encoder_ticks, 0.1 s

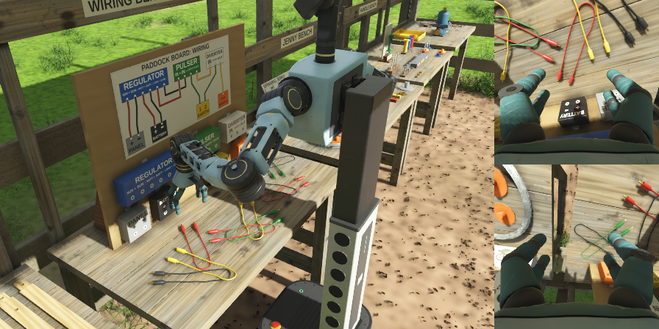R joints -41 51 37 134 61 -98 -84, 296 -400 239, 7 1 -100, -17 99 0, 86, tips 19 -50 131, 19 52 132, -19 52 132, -19 -52 132. L joints -30 63 15 123 61 -87 -84, 334 385 192, 4 -2 -100, 29 96 0, 86, tips 19 51 131, 19 -52 131, -19 -52 131, -19 52 131. Torso joints 858. Base. Camera -492 1227 992, 50 -72 -49, -83 -56 -2
1585,2630,2464,3567,2747,938,1089,86,19,-50,131,19,52,132,-19,52,132,-19,-52,132,1709,2763,2222,3451,2743,1061,1092,86,19,51,131,19,-52,131,-19,-52,131,-19,52,131,858,0,0,2048

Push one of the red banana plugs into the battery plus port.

1585,2629,2464,3567,2748,938,1088,66,19,-39,131,19,41,132,-19,41,132,-19,-41,132,1977,2734,1915,3315,2685,1093,1000,66,19,40,131,19,-41,131,-19,-41,131,-19,41,131,858,0,0,2048
